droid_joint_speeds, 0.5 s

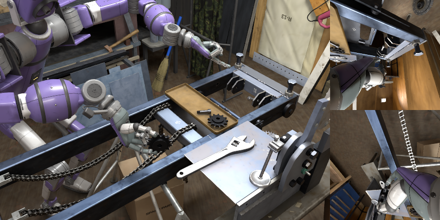R joints 135 48 -100 103 -130 56 64, 706 -188 919, 99 10 -4, -4 -3 -100, 34, tips 16 15 124, 15 82 126, 7 45 63, -10 43 56. L joints 141 64 -115 100 8 -44 -52, 712 398 973, 80 48 34, -53 33 78, 0, tips 31 -83 85, 26 -140 101, 5 -40 64, -10 -38 58. Torso joints 258. Base. Camera 1057 -764 1555, -38 70 -61, 88 47 -1

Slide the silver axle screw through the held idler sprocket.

[0.01, 0.00, -0.02, 0.01, 0.00, 0.00, 0.01, 0.80, 0.000, 0.000, 0.000, 0.000, 0.000, 0.000, 0.000, 0.000, 0.000, 0.000, 0.000, 0.000, -0.04, -0.31, 0.02, -0.12, 0.01, 0.01, 0.07, 1.00, 0.000, 0.000, 0.000, 0.002, -0.008, -0.010, 0.000, 0.000, 0.000, 0.000, 0.000, 0.000, 0.000, 0.002, 0.004, 0.182]
